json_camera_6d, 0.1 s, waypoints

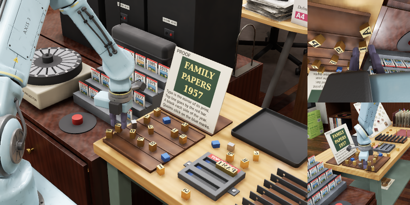R -92 62 1312, 1 85 53, -91 -21 35, 22. Base. Camera 769, -1 -85 -53
{"arm": {"position": [-0.092, 0.062, 1.312], "rotation": [-0.406, 0.489, -0.772, -0.914, -0.211, 0.348], "gripper": 0.022}, "base": [0.000, 0.000, 0.000]}

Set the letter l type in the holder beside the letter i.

{"arm": {"position": [-0.093, 0.064, 1.314], "rotation": [-0.406, 0.491, -0.771, -0.914, -0.211, 0.347], "gripper": 0.012}, "base": [0.000, 0.000, 0.000]}
